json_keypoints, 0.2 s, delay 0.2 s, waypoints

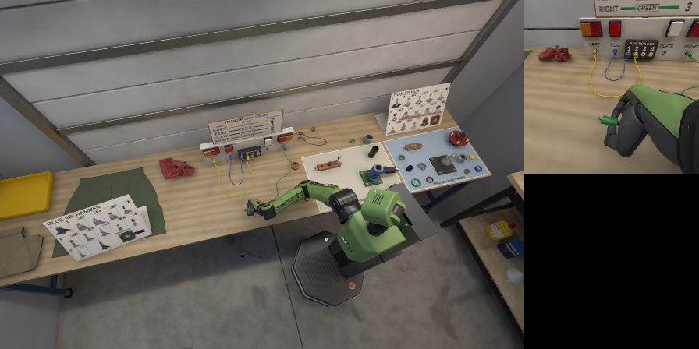R 449 -434 64, 54 -5 -84, -33 -93 -15, 2, tips 17 35 106, 18 58 107, 6 45 63, -10 43 56. Base. Camera 595 110 1600, -19 -42 -89, -92 40 0
{"arm": {"points": [384.4, -428.5, 165.2, 452.3, -424.3, 65.8, 445.2, -444.6, 62.4], "thumb": [16.7, 34.5, 105.6], "index": [18.4, 57.8, 107.2], "middle": [6.2, 44.9, 62.9], "ring": [-10.1, 43.0, 55.7]}, "base": [0.0, 0.0, 0.000]}

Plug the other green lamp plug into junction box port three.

{"arm": {"points": [384.3, -429.6, 165.8, 451.9, -425.9, 66.3, 445.4, -444.5, 63.2], "thumb": [19.5, 41.6, 102.6], "index": [19.7, 50.8, 103.2], "middle": [6.2, 44.9, 62.0], "ring": [-10.1, 43.9, 54.7]}, "base": [0.0, 0.0, 0.001]}
